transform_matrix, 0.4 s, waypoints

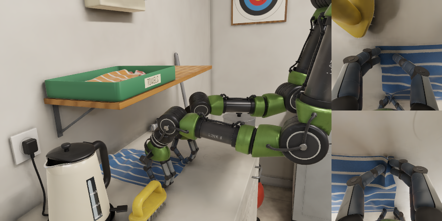R 554 6 15, -2 0 -100, -100 1 2, 10, tips 0 -13 142, 12 14 144, -12 14 145. L 561 209 17, -1 0 -100, 98 -19 -1, 26, tips 0 22 145, 12 -21 146, -12 -21 147. Base. Camera 164 905 482, 44 -86 -26, -89 -44 -5
right matrix: -0.008 -1.000 -0.017 0.554 -1.000 0.008 -0.003 0.006 0.003 0.017 -1.000 0.015; gripper: 0.010; thumb: 0.000 -0.013 0.142; index: 0.012 0.014 0.144; middle: -0.012 0.014 0.145
left matrix: 0.188 0.982 -0.010 0.561 0.982 -0.188 0.004 0.209 0.002 -0.010 -1.000 0.017; gripper: 0.026; thumb: 0.000 0.022 0.145; index: 0.012 -0.021 0.146; middle: -0.012 -0.021 0.147
base: 0.000 0.000 0.000

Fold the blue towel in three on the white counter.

right matrix: -0.008 -1.000 -0.026 0.551 -1.000 0.008 -0.001 0.006 0.001 0.026 -1.000 0.014; gripper: 0.000; thumb: 0.000 0.009 0.132; index: 0.012 -0.005 0.137; middle: -0.012 -0.006 0.137
left matrix: 0.180 0.983 -0.028 0.556 0.984 -0.180 0.008 0.210 0.003 -0.028 -1.000 0.014; gripper: 0.013; thumb: 0.000 0.016 0.145; index: 0.012 -0.015 0.146; middle: -0.012 -0.013 0.147
